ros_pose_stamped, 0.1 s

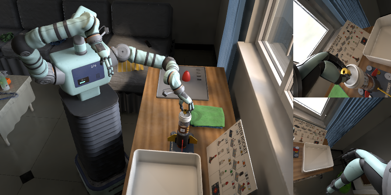R 405 -10 644, 0 0 -100, 100 0 0, 81, tips 13 -10 103, 18 89 104, 3 90 105. L 538 358 306, 0 0 -100, -89 -46 0, 16, tips 13 -24 104, 17 -53 105, 4 -54 105. Base. Camera 1295 -353 1242, -66 40 -63, 54 84 -2
right_pose: {position: {x: 0.4046, y: -0.0102, z: 0.6441}, orientation: {x: 0.707, y: 0.707, z: -0.001, w: 0.000}}
right_gripper: {position: 0.0806}
right_thumb: {thumb_x: 0.0126, thumb_y: -0.0104, thumb_z: 0.1033}
right_index: {index_x: 0.0178, index_y: 0.0890, index_z: 0.1043}
right_middle: {middle_x: 0.0034, middle_y: 0.0896, middle_z: 0.1053}
left_pose: {position: {x: 0.5378, y: 0.3580, z: 0.3064}, orientation: {x: -0.854, y: 0.521, z: -0.001, w: 0.001}}
left_gripper: {position: 0.0164}
left_thumb: {thumb_x: 0.0129, thumb_y: -0.0244, thumb_z: 0.1043}
left_index: {index_x: 0.0175, index_y: -0.0527, index_z: 0.1048}
left_middle: {middle_x: 0.0038, middle_y: -0.0540, middle_z: 0.1050}
base: {forward: 0.0000, left: 0.0000, turn_left: 0.000}

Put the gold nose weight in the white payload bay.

right_pose: {position: {x: 0.4048, y: -0.0104, z: 0.6440}, orientation: {x: 0.707, y: 0.707, z: 0.000, w: 0.000}}
left_pose: {position: {x: 0.5384, y: 0.3582, z: 0.2965}, orientation: {x: -0.854, y: 0.521, z: -0.001, w: 0.001}}
left_gripper: {position: 0.0010}
left_thumb: {thumb_x: 0.0128, thumb_y: -0.0328, thumb_z: 0.1022}
left_index: {index_x: 0.0171, index_y: -0.0473, index_z: 0.1031}
left_middle: {middle_x: 0.0039, middle_y: -0.0509, middle_z: 0.1031}
